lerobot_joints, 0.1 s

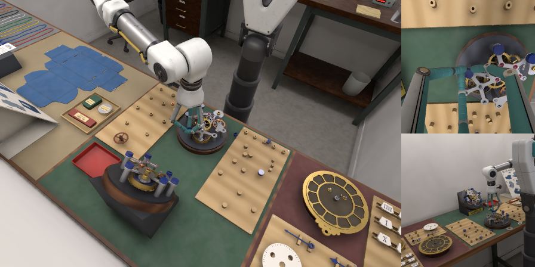R joints 71 36 -93 107 -109 82 108, 402 -64 935, -1 -1 -100, -82 57 0, 11, tips 0 -10 197, 9 7 198, -8 -12 194. Torso joints 506. Camera 827 175 1547, -56 -25 -79, -50 86 8
{"j1.pos": 71.5, "j2.pos": 36.1, "j3.pos": -92.9, "j4.pos": 107.4, "j5.pos": -108.7, "j6.pos": 82.3, "j7.pos": 107.8, "grip.pos": 6, "thumb_x.pos": 0.0, "thumb_y.pos": -9.7, "thumb_z.pos": 197.4, "index_x.pos": 9.0, "index_y.pos": 7.1, "index_z.pos": 198.1, "middle_x.pos": -7.5, "middle_y.pos": -11.9, "middle_z.pos": 193.7, "t1.pos": 506.2}

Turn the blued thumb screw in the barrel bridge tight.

{"j1.pos": 71.4, "j2.pos": 35.4, "j3.pos": -92.6, "j4.pos": 107.2, "j5.pos": -108.7, "j6.pos": 82.2, "j7.pos": 109.5, "grip.pos": 17, "thumb_x.pos": 1.0, "thumb_y.pos": 11.3, "thumb_z.pos": 189.4, "index_x.pos": -27.0, "index_y.pos": -4.9, "index_z.pos": 180.1, "middle_x.pos": 19.5, "middle_y.pos": -11.9, "middle_z.pos": 182.8, "t1.pos": 506.2}
